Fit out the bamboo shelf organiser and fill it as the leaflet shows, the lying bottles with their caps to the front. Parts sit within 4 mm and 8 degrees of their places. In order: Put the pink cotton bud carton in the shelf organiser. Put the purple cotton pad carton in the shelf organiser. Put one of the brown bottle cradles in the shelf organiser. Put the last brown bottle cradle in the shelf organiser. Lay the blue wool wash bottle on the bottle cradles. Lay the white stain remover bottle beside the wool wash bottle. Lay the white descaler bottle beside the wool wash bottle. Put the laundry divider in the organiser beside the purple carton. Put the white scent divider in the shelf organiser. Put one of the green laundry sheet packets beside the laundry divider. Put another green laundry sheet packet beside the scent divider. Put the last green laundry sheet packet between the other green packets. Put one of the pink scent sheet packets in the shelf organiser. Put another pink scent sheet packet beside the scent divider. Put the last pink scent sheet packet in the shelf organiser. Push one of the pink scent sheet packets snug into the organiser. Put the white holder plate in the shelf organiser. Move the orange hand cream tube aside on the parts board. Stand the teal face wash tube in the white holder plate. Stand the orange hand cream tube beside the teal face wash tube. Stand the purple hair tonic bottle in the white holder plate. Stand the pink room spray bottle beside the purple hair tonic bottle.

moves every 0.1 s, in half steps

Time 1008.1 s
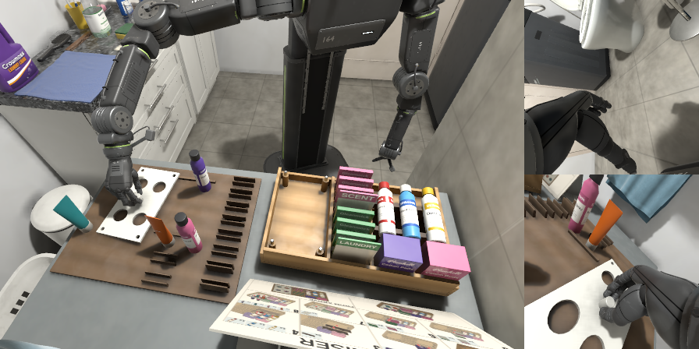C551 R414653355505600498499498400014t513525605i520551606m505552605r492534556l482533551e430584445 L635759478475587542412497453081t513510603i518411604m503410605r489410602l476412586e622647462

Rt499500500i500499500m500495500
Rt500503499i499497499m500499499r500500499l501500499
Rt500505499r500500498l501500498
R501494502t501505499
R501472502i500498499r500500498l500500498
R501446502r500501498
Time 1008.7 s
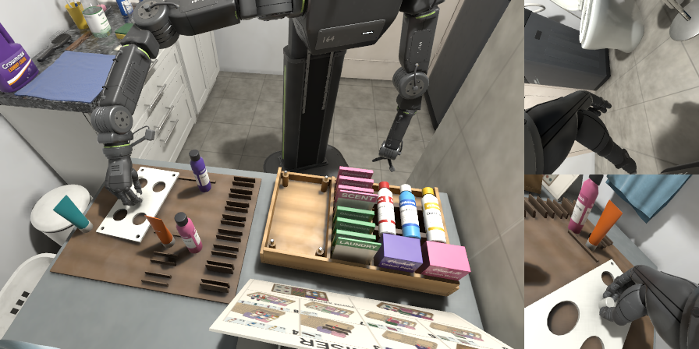C551 R414652355505600498499498400013t513525605i520550606m505552605r492533554l482533549e430583446 L635759478475587542412497453081t513510603i518411604m503410605r489410602l476412586e622647462

R503408503
R505382502
R509364500e499494522
R517360499e499494513
R541366494e500492509
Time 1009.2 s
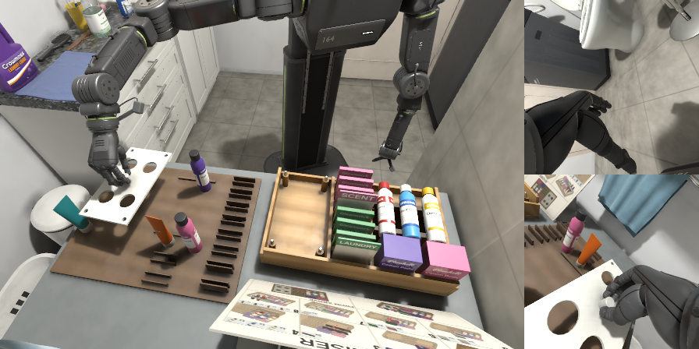C551 R415629355505600498499498400013t513525605i520550605m505552605r492534552l482533548e429582451 L635759478475587542412497453081t513510603i518411604m503410605r489410602l476412586e623647462

R567380492e499488498
R597408487501498502500e499488492
R619436481e498488486
R633466479501496502500e498488477
R640486479501496502500e499488470
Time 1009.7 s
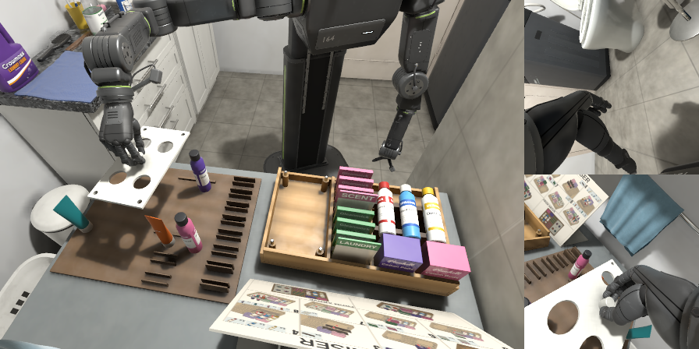C551 R434611352504600498500498400013t513525605i520550605m505552605r492534552l482533548e429579449 L635759478475587542412497453081t513510603i518411604m503410605r489410602l476412586e622647462

R644496479e500486461
R644502479501496502500e501484449
R642502480
R642502480
R642502480500498500500
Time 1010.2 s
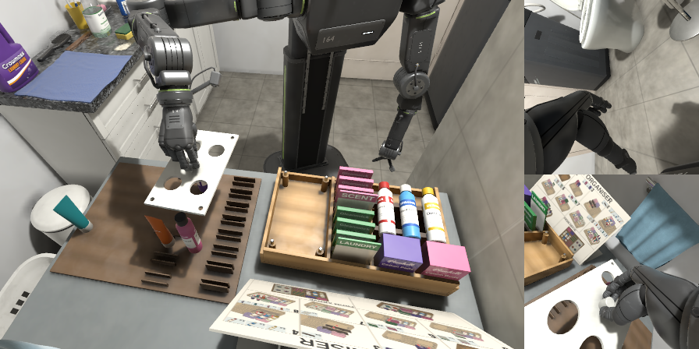C551 R464611347502600499502499400013t513525605i520550605m505552605r492534552l482533548e430576438 L635759478475587542412497453081t513510603i518411604m503410605r489410602l476412586e623647462

R642504480501496502500
R642504480
R642504480501496502500
R640506480
R639512481501496502500e557470389
